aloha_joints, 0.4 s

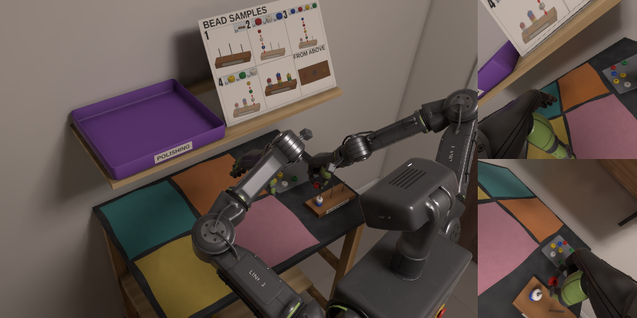R joints -20 133 5 126 69 -30 74, 439 -307 98, 0 1 -100, 100 0 0, 8, tips 15 30 125, 16 61 126, 7 44 63, -10 42 56, -22 41 51. L joints 105 7 -77 90 -113 99 -101, 487 -62 234, 0 0 -100, -100 0 0, 96, tips 15 12 123, 21 -106 124, 4 -106 125, -13 -107 122, -28 -104 102. Torso joints 312. Base. Camera -127 656 1119, 53 -55 -65, -71 -70 2
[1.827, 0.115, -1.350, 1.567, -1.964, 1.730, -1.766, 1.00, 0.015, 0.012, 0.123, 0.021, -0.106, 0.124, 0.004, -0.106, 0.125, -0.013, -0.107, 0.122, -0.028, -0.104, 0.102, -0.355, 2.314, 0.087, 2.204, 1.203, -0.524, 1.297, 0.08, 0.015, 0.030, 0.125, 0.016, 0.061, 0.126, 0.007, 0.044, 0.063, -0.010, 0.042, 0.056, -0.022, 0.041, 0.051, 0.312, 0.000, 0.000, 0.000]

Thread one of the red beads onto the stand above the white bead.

[1.826, 0.116, -1.351, 1.567, -1.965, 1.729, -1.766, 1.00, 0.015, 0.012, 0.123, 0.021, -0.106, 0.124, 0.004, -0.106, 0.125, -0.013, -0.107, 0.122, -0.028, -0.104, 0.102, -0.314, 2.255, 0.079, 2.297, 1.128, -0.597, 1.351, 0.00, 0.016, 0.042, 0.121, 0.017, 0.049, 0.122, 0.007, 0.044, 0.063, -0.010, 0.042, 0.056, -0.021, 0.041, 0.051, 0.312, 0.000, 0.000, 0.000]
